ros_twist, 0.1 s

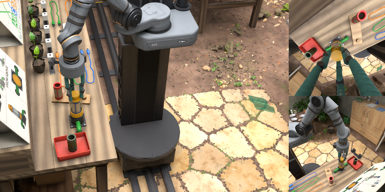R 298 -406 171, 0 0 -100, -98 -21 0, 40. Base. Camera 1629 -484 1494, -68 20 -71, 23 97 5

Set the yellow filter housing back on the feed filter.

twist: {linear: {x: 0.000, y: 0.000, z: 0.000}, angular: {x: -0.03, y: -0.03, z: -1.61}}
gripper: {position: 0.031}
cmd_vel: {linear: {x: 0.000, y: 0.000}, angular: {z: 0.00}}
